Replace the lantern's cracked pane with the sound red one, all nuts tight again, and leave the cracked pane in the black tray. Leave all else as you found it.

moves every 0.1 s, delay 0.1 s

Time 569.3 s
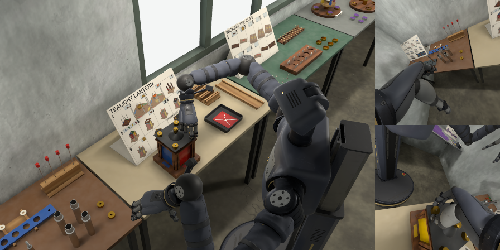C545 R501774516500600500512500401021t515528624i524564626m507565625r490540566l478539560e562729577 L472734391500600500597500474096t515512623i521394624m504394625r487393622l472396602e515745334

R500500501500502500500t500504500i500499500m499500500
R500500500500503500500t501502499i499497499m500498499
R500500500500506500500t501507498i499495498m500496498r500500499l501500498
R500500500500513500500t501510497i499492498m500493498r500500497
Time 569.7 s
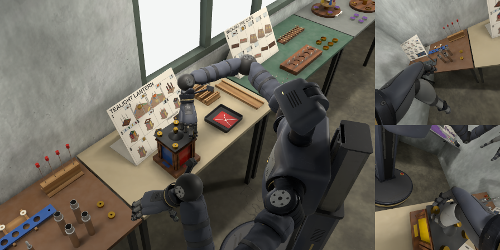C545 R501774516500600500508500400019t515530624i524563626m506565626r490540566l478539560e563729578 L472734391500600500597500474096t515512623i521394624m504394625r487393622l472396602e515745334

R500500501500521501500t501508498i499494498m500495498l501501497e517495507
R500500501500532501500r500500497
R500500501500543500500t501508498r500500497l501500497e532489511
R500500501500547500500t502510497i498494498r500500497l500500498
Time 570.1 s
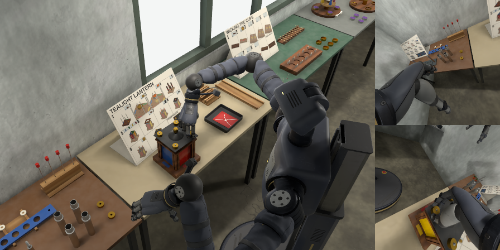C545 R501774516500600500478500402017t514531624i524562626m507563625r490540563l479540557e570728581 L472734390500600500597500474096t515512623i521394624m504394625r487393622l472396602e515745334

R500500501500544501500t502511497i498493498m499495498r500500497l500500498
R500500501500541501500i498492498m499494498r500501497l500500498
R500500501500540500500l500501498e505489499
R500500501500541500500r500501498l500501498
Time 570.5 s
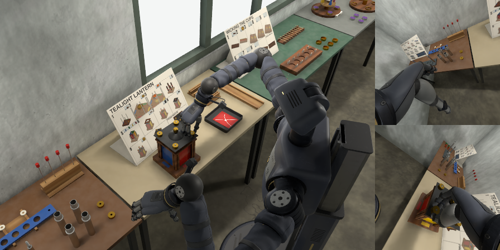C545 R501774516500600501423500436017t515531624i524563626m506563625r490540560l479540554e579724583 L472734390500600500597500474096t515512623i521394624m504394625r487393622l472396602e515745334

R500500501500542500500r500501498l500501498e490487495
R500500501500544500500
R499500501500547500500e469483486
R499500501500550500500t500510497i499491497r499501499l500501499
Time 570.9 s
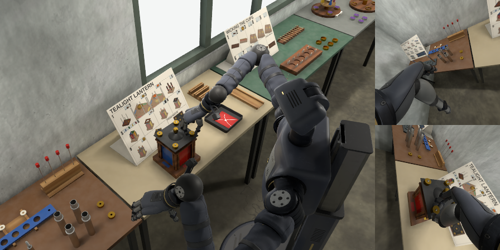C545 R501774516500600500400500501016t516531624i524563626m506562625r490541557l478541552e575718581 L472734390500600500597500474096t515512623i521394624m504394625r487393622l472396602e515745334

R499500501500554500500
R500500501501558500500e447483465
R500500501501560500500t500512497i498493498m500497499r500501499e449482460
R500500501501560499500e459470454
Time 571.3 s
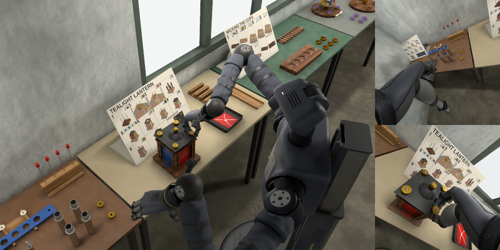C545 R501774515500600500433500574016t515530624i525561625m506561625r490542556l478542551e556711570 L472734391500600500597500474096t515512623i521394624m504394625r487393622l472396602e515745334

R500500501500560499500e470462452
R501500501501558500500e478466455
R501500501501546500500e486478467
R501500501500532500500e493485478
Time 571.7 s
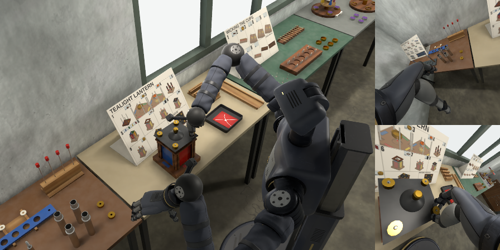C545 R500774515500600500503500600016t514530624i524561626m506562625r490543556l478542551e542698551 L472734390500600500597500474096t515512623i521394624m504394625r487393622l472396602e515745334

R501500501499516500500
hold
hold
R501500501500500499500
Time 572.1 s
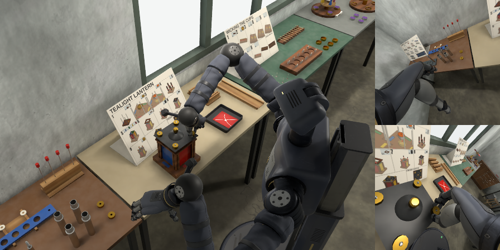C545 R500774515499600500532500595016t513530624i524561626m506562625r490543556l478542551e540695545 L472734391500600500597500474096t515512623i521394624m504394625r487393622l472396602e515745334

hold
hold
R501500501500497500500t502509497i499495498m500498499
R501500501500492500500t501503500i500499500m500499500
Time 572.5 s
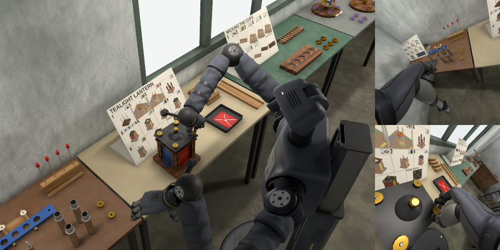C545 R500774515500600501532499595016t513530624i524561626m506562625r490543556l478542551e540695545 L472734390500600500597500474096t515512623i521394624m504394625r487393622l472396602e515745334

R501500501499483500500t500499500i500501500m500501500
R501500501499472500500t499498500i500502500m500503500e511494509
R500500501500458500500t499497500i500504500m500504500
R500500501500447500500t499497500i500504500m500504500
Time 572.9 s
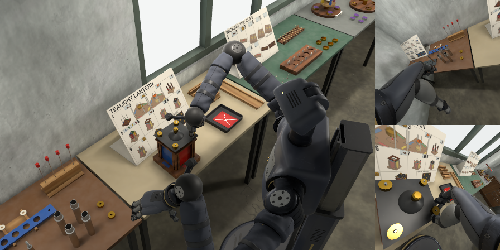C545 R500774516500600500500500600021t514527625i524563626m506564625r490543556l478542551e542693548 L472734391500600500597500474096t515512623i521394624m504394625r487393622l472396602e515745334

R501500500499442500500e534501535
R501499500499440500500i500503500r500500501l500500501
R501499500500440500500t501500500r500500503l500498504e546514543
R500500500500441501500t501501500m500501500r500497505l500499503
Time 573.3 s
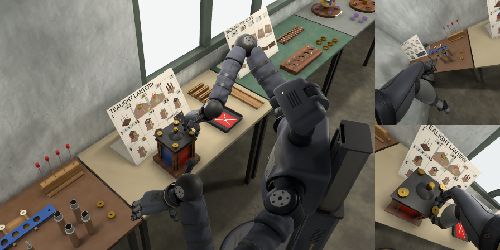C545 R501774516501600500424501565027t514525625i524567626m506567625r490543556l478542551e556694561 L472734391500600500597500474096t515512623i521394624m504394625r487393622l472396602e515745334

R500500500499447501500m501501500r500498506l501498505e546523535
R500500500499452501500r500499503l501500503
R500499500499456501500r500500502l500500503
R500499500499461500500i499500500r500500502l500500502
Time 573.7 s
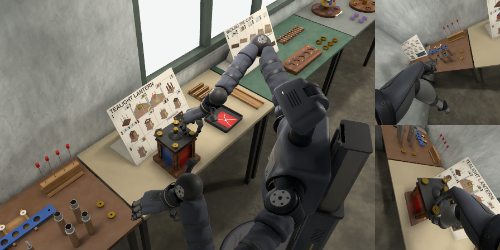C545 R501774516500600501400501494027t514526625i524568626m506568625r490540562l478540556e574703576 L472734391500600500597500474096t515512623i521394624m504394625r487393622l472396602e515745334

R499499500499464500500
R499500500499465500500r500500502l501500501e506523509
R499500500499464501500r500500502l501500501e500534510
R500500501500463500500r500500502e494535508
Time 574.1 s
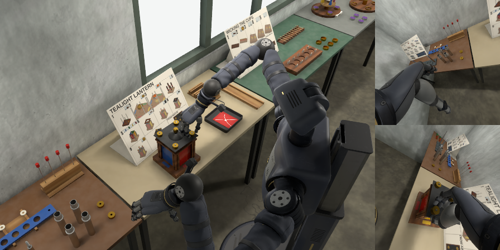C545 R501774515501600501417501444027t514526625i523568626m507568625r490540564l478540558e580710580 L472734390500600500597500474096t515512623i521394624m504394625r487393622l472396602e515745334

R500500501500463500500e487531503
R500500500500457500500r500500501l500499501e479531499
R500500500500449500500
R499500500499452500500
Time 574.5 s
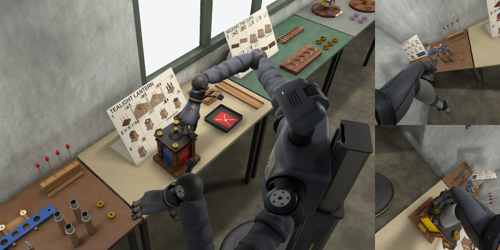C545 R501774516500600501465501406027t514526625i523568626m507568625r490540566l479539559e574725582 L472734391500600500597500474096t515512623i521394624m504394625r487393622l472396602e515745334

R499500499499462500500
R500500499500476500500
hold
hold
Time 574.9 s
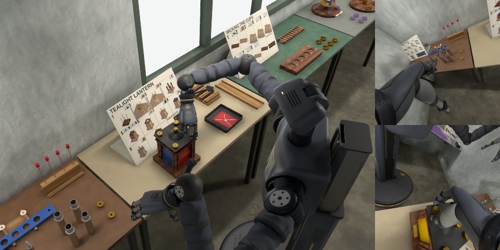C545 R501774516500600500511500401027t514526625i523568626m507568625r490540566l479539560e563729578 L472734391500600500597500474096t515512623i521394624m504394625r487393622l472396602e515745334

hold
Rt501502500i500498500
Rt501506500i500494500m500496500
R500500501
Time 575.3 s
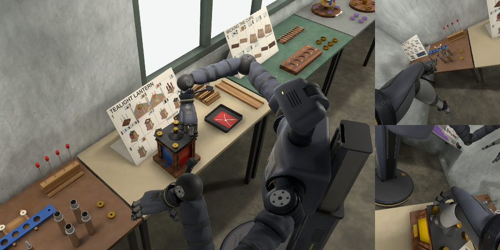C545 R501774516500600500512500401026t515527625i523567626m507568625r490540566l479539560e562728577 L472734391500600500597500474096t515512623i521394624m504394625r487393622l472396602e515745334

R500500501500502500500t500505500i500494500m500495501
R500500501500503500500t500500499i500499499m500495500
R500500500500504500500t500505499i500496499m500498499
R500500500500506500500t501510497i499494498m499497498r500500497l501501498
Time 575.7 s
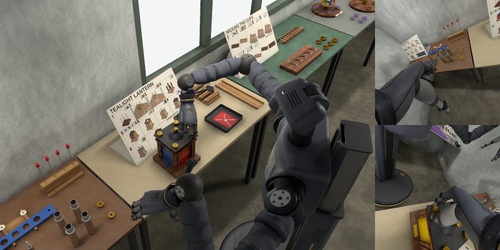C545 R501774516500600500509500400020t515529625i524564626m507564626r490540566l479539560e563728578 L472734390500600500597500474096t515512623i521394624m504394625r487393622l472396602e515745334

R500500501500514500500t501515496i499492498m499495497
R500500501500523500500t501512497i499494498m499496498r500500497l501500497e519495508
R500500500501535501500i499493498m500495498r500500497l500500497
R500500500501545501500t502512497m500494498r500500497e531490510
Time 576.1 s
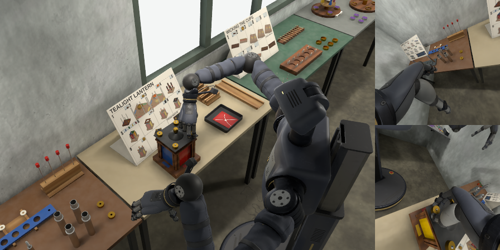C545 R501774516501600500483501402017t515532624i524563626m506564625r490540563l479539557e567728580 L472734391500600500597500474096t515512623i521394624m504394625r487393622l472396602e515745334

R500500501500546501500i498492498r500500497l500500498
R500500501499543500500r500500497l501501498e520489504
R499500500499541500500l501501498
R499500500500540500500r500501497l500501498
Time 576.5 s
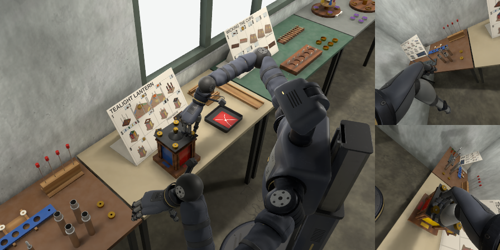C545 R501774516500600501431501427017t515532624i524563626m506564625r490540560l479540554e579723583 L472734390500600500597500474096t515512623i521394624m504394625r487393622l472396602e515745334

R499500501500540500500e497488497
R499500501500540500500
R499500501500543500500t501513496r500501499l500501498
R499500501500547500500e468485486
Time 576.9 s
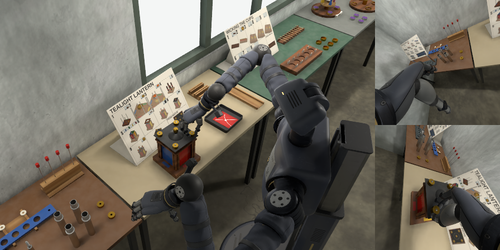C545 R501774515501600500401501486017t515531625i524562626m506564625r490541557l479541552e578719582 L472734390500600500597500474096t515512623i521394624m504394625r487393622l472396602e515745334

R499501501501551500500
R499501501501555500500r499501499e450479471
R499500502500558500500
R500500502500560500500e452483460
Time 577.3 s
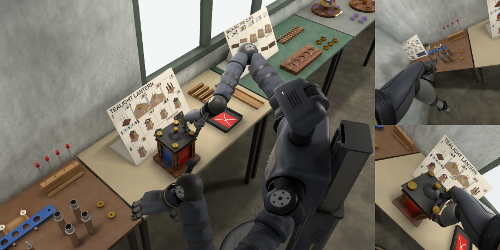C545 R501774515500600500419500559017t515530625i524562626m506563625r490542556l478542551e561712573 L472734390500600500597500474096t515512623i521394624m504394625r487393622l472396602e515745334

R500501501501561499500e459471454
R500501502501560499500e469464451
R501500502501556499500e479470458
R501500501500545499500e486482470
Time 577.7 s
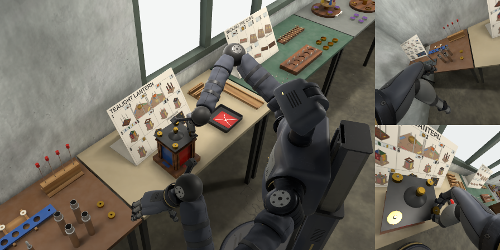C545 R500774515499600500494499600017t514530625i523561625m506562625r490542556l478542551e544701555 L472734390500600500597500474096t515512623i521394624m504394625r487393622l472396602e515745334

R501500501499531499500
R501500501499516499500
hold
Rt504515496i499496498r500501500
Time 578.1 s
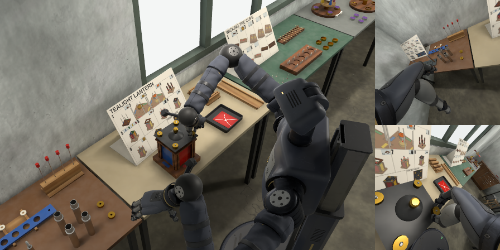C545 R500774516500600501532499595017t514530625i523560625m506563625r490542556l478542551e540697547 L472734391500600500597500474096t515512623i521394624m504394625r487393622l472396602e515745334

hold
R501500501499499500500t502510498i500497499m500497499
R501500501499497500500t500502500i500499500m500499500r500499500
R501500501499491499500t499499500i500501500m500501500
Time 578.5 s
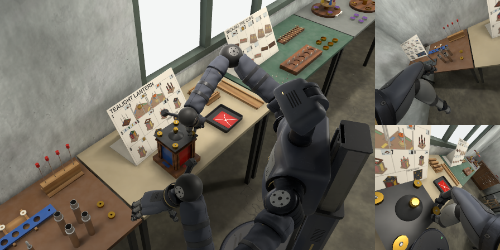C545 R500774516499600501531499595018t514529625i523561625m506563625r490543556l478542551e539697547 L472734390500600500597500474096t515512623i521394624m504394625r487393622l472396602e515745334

R501501501499481499500t500498500i500502500m500503500
R501501500499470500500t499498499i500504500m500505500
R501501500499456500500t499497499i500505500e519494517
R501500500500445499500m500502500
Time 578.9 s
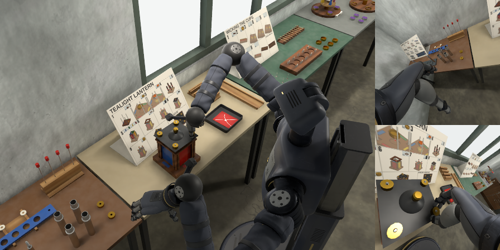C545 R500774516500600500497500600024t514526625i523564625m506566625r490542556l478542551e542696550 L472734391500600500597500474096t515512623i521394624m504394625r487393622l472396602e515745334

R501500500500441499500
R501500500499441500500t501501500i500502500r500500503l500499503e542509540
R501500500499441500500r500499503
R501500499499442500500m500501500r500499507l501498506e550521540
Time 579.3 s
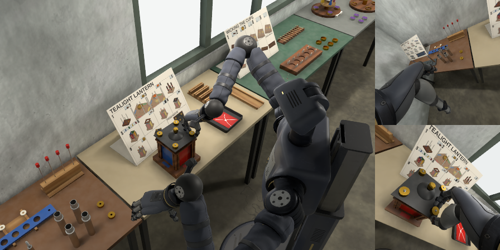C545 R500774516501600500421500562028t514524624i523567625m506567625r490542558l478541552e556697563 L472734391500600500597500474096t515512623i521394624m504394625r487393622l472396602e515745334

R501500500499447500500t501501500l500499503
R500500500499452500500
R500500500499457501500r500500502l500500502e529515515
R499500500499461501500r500500502
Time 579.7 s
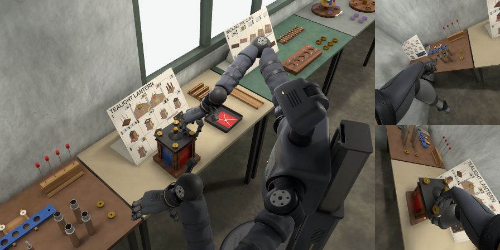C545 R501774516501600501400501490028t515525624i523568625m506568625r490541563l478540556e575706577 L472734391500600500597500474096t515512623i521394624m504394625r487393622l472396602e515745334

R499499500499463500500r500500502e511515508
R499499500499464500500r500500502l501500502e504526509
R499500501499464500500e497533508
R500500501499463500500e491534505
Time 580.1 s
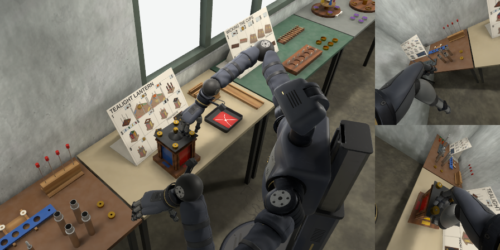C545 R501774516500600501420501439028t515525624i523568625m506568625r490541566l479539559e580713581 L472734390500600500597500474096t515512623i521394624m504394625r487393622l472396602e515745334

R500500500500461500500e485533502
R500500500500454500500e473533496
R500501500500448500500
R500501500499455500500
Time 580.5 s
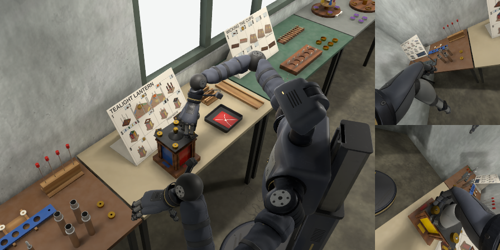C545 R501774516500600501472501404028t515525624i523568625m506568625r490541566l479539559e573727582 L472734391500600500597500474096t515512623i521394624m504394625r487393622l472396602e515745334

R499500500500467500500
R500499500500482500500
hold
hold
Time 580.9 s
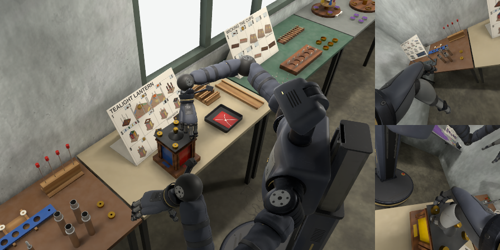C545 R501774516500600500512500401028t515525624i523568625m506568625r490541566l479539559e563730578 L472734391500600500597500474096t515512623i521394624m504394625r487393622l472396602e515745334

hold
Rt500504500i500497500m500496500
R500500500501501500500t500505500i500496500
R500500500501502500500i500496500m500496500
